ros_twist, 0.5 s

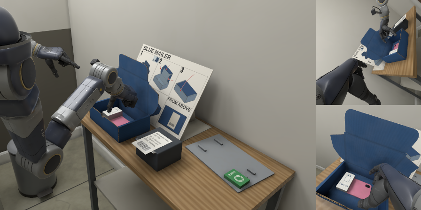R 502 37 901, 1 37 -93, 100 -2 0, 58, tips 15 -3 124, 15 96 125, 6 44 74, -10 41 65, -21 40 59. L 430 356 963, 52 -11 -85, -58 69 -44, 72, tips 15 12 123, 15 -105 124, 6 -43 75, -10 -40 66, -21 -39 60. Base. Camera -6 -762 1402, 58 67 -46, 76 -64 4

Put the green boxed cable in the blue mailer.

right_twist: {linear: {x: -0.019, y: -0.241, z: 0.017}, angular: {x: -0.43, y: 0.01, z: -0.01}}
right_gripper: {position: 0.058}
right_thumb: {thumb_x: 0.000, thumb_y: 0.000, thumb_z: 0.000}
right_index: {index_x: 0.000, index_y: 0.000, index_z: 0.000}
right_middle: {middle_x: 0.000, middle_y: 0.000, middle_z: 0.000}
right_ring: {ring_x: 0.000, ring_y: -0.002, ring_z: 0.002}
right_little: {little_x: 0.000, little_y: 0.000, little_z: 0.000}
left_twist: {linear: {x: 0.000, y: 0.000, z: 0.000}, angular: {x: 0.00, y: 0.00, z: 0.00}}
left_gripper: {position: 0.072}
left_thumb: {thumb_x: 0.000, thumb_y: 0.000, thumb_z: 0.000}
left_index: {index_x: 0.000, index_y: 0.000, index_z: 0.000}
left_middle: {middle_x: 0.000, middle_y: 0.000, middle_z: 0.000}
left_ring: {ring_x: 0.000, ring_y: 0.000, ring_z: 0.000}
left_little: {little_x: 0.000, little_y: 0.000, little_z: 0.000}
cmd_vel: {linear: {x: 0.000, y: 0.000}, angular: {z: 0.000}}
